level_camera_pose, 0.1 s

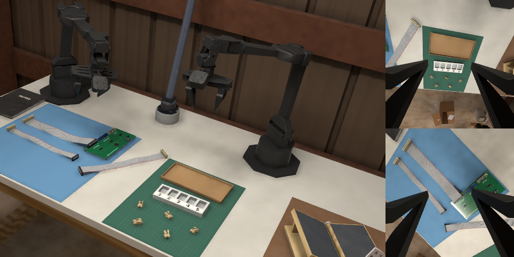R -284 696 1360, -24 95 20, 92 15 37, 66. L 109 615 1197, 2 100 -4, 93 -4 -36, 66. Camera 1692, 6 50 86, 99 -12 0
R429674590476595520592515537066 L527654549502600496593496464066

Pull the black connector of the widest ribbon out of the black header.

R430679588472594522586514549066 L537651547502600496593496464066
